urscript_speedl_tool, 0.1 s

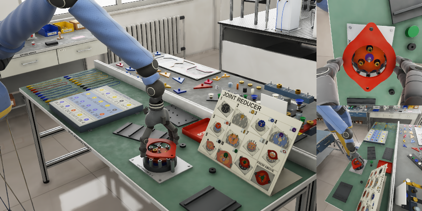R -42 810 1371, 0 100 0, 80 0 60, 141, tips 0 -83 177, 15 81 179, -15 80 178. Base. Camera 905, -2 41 91, 100 6 0

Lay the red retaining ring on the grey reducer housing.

speedl(in_tool([-0.001, -0.002, 0.009, 0.08, -0.04, 0.09]), a=5)
rq_move(44)
set_thumb([0.000, 0.000, 0.000])
set_index([0.000, 0.000, 0.000])
set_middle([0.000, 0.000, 0.000])
set_base([0.000, 0.000, 0.00])
